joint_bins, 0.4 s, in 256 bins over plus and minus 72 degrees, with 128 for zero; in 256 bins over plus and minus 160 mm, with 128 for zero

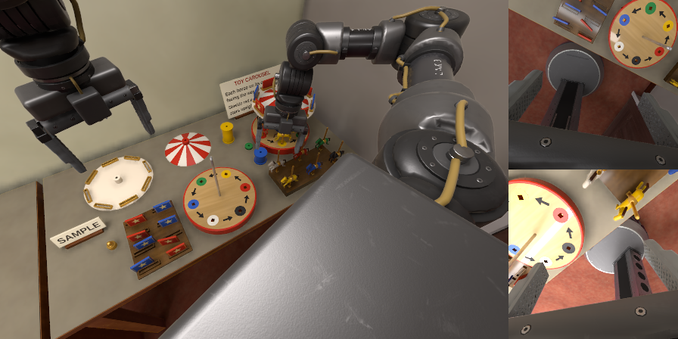R joints 91 76 -97 118 -78 6 -2, 386 -437 251, -2 20 -98, -72 -69 -12, 110. L joints 136 -12 -114 87 -56 47 -166, 451 -74 484, 0 0 -100, 0 -100 0, 110. Torso joints 873. Base. Camera 103 -53 761, 43 -43 -80, -71 -71 0

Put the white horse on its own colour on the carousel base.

151 120 104 127 127 126 104 255 129 128 128 127 128 129 128 255 126 128 128 128
